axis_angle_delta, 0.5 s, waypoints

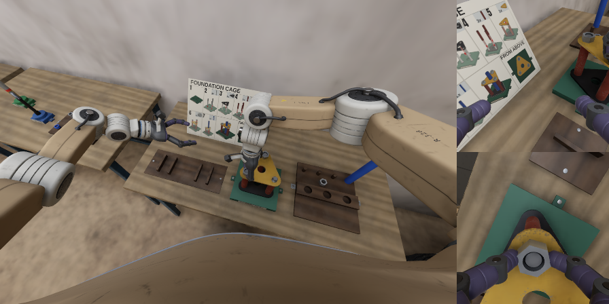R 376 -104 171, 0 0 -100, 100 7 0, 24, tips 0 -20 145, 0 21 146. L 522 109 252, 25 -83 -50, -96 -28 0, 83, tips 0 50 146, 0 -50 146. Base. Head -5 57. Camera 88 -5 773, 54 -5 -84, -9 -100 0

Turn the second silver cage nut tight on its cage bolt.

right position: 0.0 0.0 0.1; rotation: -0.05 0.05 -1.00 1.1; gripper: 4.1; thumb: 0.0 -0.9 0.1; index: 0.0 0.8 0.0
left position: -0.1 0.0 0.0; gripper: 8.3; thumb: 0.0 0.0 0.0; index: 0.0 0.0 0.0
base: 0.0 0.0 0.0
head: 0.0 -0.1
